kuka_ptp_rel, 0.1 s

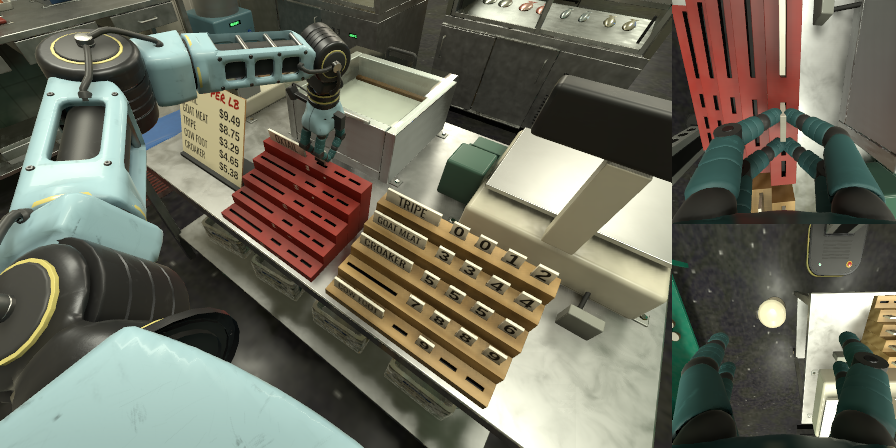R joints 10 117 2 106 -60 95 105, 375 -425 340, 0 0 -100, 0 100 0, 112, tips 19 -66 131, 19 66 131, -19 66 131, -19 -66 131. L joints 112 63 -118 86 -89 80 22, 528 422 184, 10 14 -99, 100 0 10, 0, tips 19 7 131, 19 -9 131, -19 -6 130, -19 5 130. Torso joints 804. Base. Head 39 50. Camera 113 48 600, 50 40 -77, 63 -78 0

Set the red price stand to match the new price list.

L: PTP_REL {A1 -0.15, A2 -0.38, A3 -0.06, A4 -0.25, A5 0.01, A6 0.07, A7 0.10}
L: GRIP(0.0)
